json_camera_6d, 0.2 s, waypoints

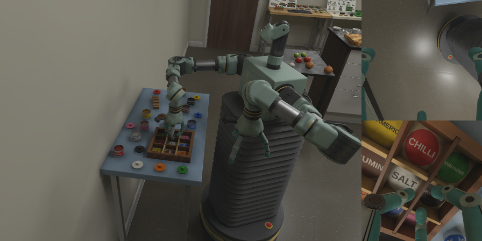R -38 75 1402, -6 82 57, 12 -56 82, 31, tips 0 -21 147, 22 12 146, -22 11 147. L 233 107 998, -4 82 57, -29 -55 78, 142, tips 0 82 147, 71 -41 147, -71 -41 147. Base. Camera 908, 4 -82 -57
{"right": {"position": [-0.038, 0.075, 1.402], "rotation": [-0.990, -0.119, 0.070, 0.125, -0.558, 0.820], "gripper": 0.031, "thumb": [0.000, -0.021, 0.147], "index": [0.022, 0.012, 0.146], "middle": [-0.022, 0.011, 0.147]}, "left": {"position": [0.233, 0.107, 0.998], "rotation": [-0.958, 0.132, -0.256, -0.286, -0.553, 0.783], "gripper": 0.142, "thumb": [0.000, 0.082, 0.147], "index": [0.071, -0.041, 0.147], "middle": [-0.071, -0.041, 0.147]}, "base": [0.000, 0.000, 0.000]}

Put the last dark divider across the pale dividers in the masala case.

{"right": {"position": [-0.011, 0.040, 1.422], "rotation": [-0.992, -0.105, 0.064, 0.112, -0.558, 0.822], "gripper": 0.035, "thumb": [0.000, -0.021, 0.147], "index": [0.027, 0.013, 0.149], "middle": [-0.021, 0.011, 0.148]}, "left": {"position": [0.233, 0.106, 0.998], "rotation": [-0.958, 0.131, -0.257, -0.286, -0.552, 0.783], "gripper": 0.142, "thumb": [0.000, 0.082, 0.147], "index": [0.071, -0.041, 0.147], "middle": [-0.071, -0.041, 0.147]}, "base": [0.000, 0.000, 0.000]}
